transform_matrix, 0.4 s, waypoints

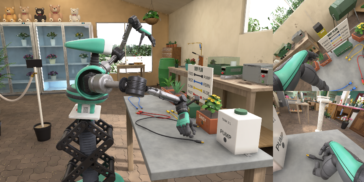R 570 -433 875, 38 -33 -86, -61 -79 3, 13, tips 17 27 107, 17 67 108, 7 44 74, -10 40 66, -21 39 60. L 451 206 1362, 0 0 -100, -100 0 0, 96, tips 15 12 123, 21 -106 124, 4 -106 125, -13 -107 122, -28 -104 102. Base. Camera 148 -1309 1324, 14 97 -21, 99 -14 -2
right matrix: 0.698 -0.606 0.382 0.570 -0.512 -0.795 -0.326 -0.433 0.501 0.032 -0.865 0.875; gripper: 0.013; thumb: 0.017 0.027 0.107; index: 0.017 0.067 0.108; middle: 0.007 0.044 0.074; ring: -0.010 0.040 0.066; little: -0.021 0.039 0.060
left matrix: 0.000 -1.000 0.001 0.451 -1.000 0.000 -0.003 0.206 0.003 -0.001 -1.000 1.362; gripper: 0.096; thumb: 0.015 0.012 0.123; index: 0.021 -0.106 0.124; middle: 0.004 -0.106 0.125; ring: -0.013 -0.107 0.122; little: -0.028 -0.104 0.102
base: 0.000 0.000 0.000

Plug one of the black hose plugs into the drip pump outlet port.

right matrix: 0.711 -0.605 0.358 0.569 -0.527 -0.796 -0.299 -0.440 0.466 0.024 -0.885 0.866
left matrix: 0.000 -1.000 0.002 0.451 -1.000 0.000 -0.003 0.206 0.003 -0.002 -1.000 1.362
